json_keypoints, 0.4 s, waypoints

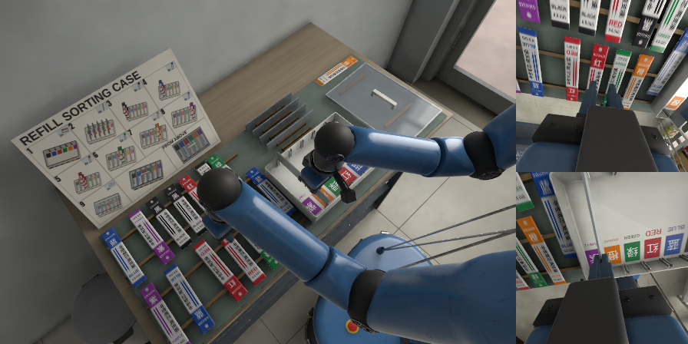R 403 44 82, 9 -2 -100, -15 -99 0, 2. L 472 268 108, 0 0 -100, -13 -99 0, 22. Base. Camera 246 394 830, 35 -34 -87, -76 -65 -5
{"right": {"points": [392.3, 46.2, 201.8, 404.7, 55.1, 82.3, 401.3, 33.5, 82.4]}, "left": {"points": [472.4, 267.8, 227.5, 469.8, 246.9, 107.6, 475.0, 288.2, 107.5]}, "base": [0.0, 0.0, 0.000]}

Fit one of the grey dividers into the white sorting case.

{"right": {"points": [389.8, 46.0, 191.2, 403.9, 54.0, 71.9, 400.9, 34.2, 71.9]}, "left": {"points": [472.9, 267.7, 227.3, 470.2, 246.8, 107.4, 475.4, 288.2, 107.3]}, "base": [0.1, 0.0, 0.000]}
